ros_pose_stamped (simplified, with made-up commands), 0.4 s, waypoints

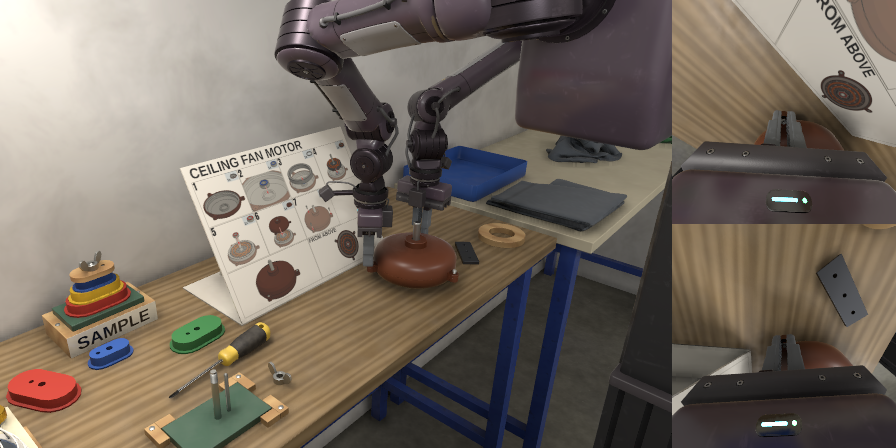R 442 -148 50, 0 0 -100, -98 -20 0, 8. L 442 31 50, 0 0 -100, 67 -74 0, 8. Base. Camera -215 796 577, 64 -65 -41, -71 -70 1
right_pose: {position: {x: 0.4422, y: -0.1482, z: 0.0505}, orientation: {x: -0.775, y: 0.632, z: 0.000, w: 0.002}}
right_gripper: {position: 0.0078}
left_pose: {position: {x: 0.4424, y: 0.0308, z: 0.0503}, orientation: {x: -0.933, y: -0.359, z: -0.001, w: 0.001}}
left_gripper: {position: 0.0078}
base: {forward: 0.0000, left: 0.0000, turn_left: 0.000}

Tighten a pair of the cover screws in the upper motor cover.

right_pose: {position: {x: 0.4417, y: -0.1480, z: 0.0507}, orientation: {x: -0.757, y: 0.653, z: 0.001, w: 0.002}}
right_gripper: {position: 0.0228}
left_pose: {position: {x: 0.4416, y: 0.0302, z: 0.0506}, orientation: {x: -0.943, y: -0.331, z: 0.001, w: -0.001}}
left_gripper: {position: 0.0228}
base: {forward: 0.0000, left: -0.0001, turn_left: 0.000}
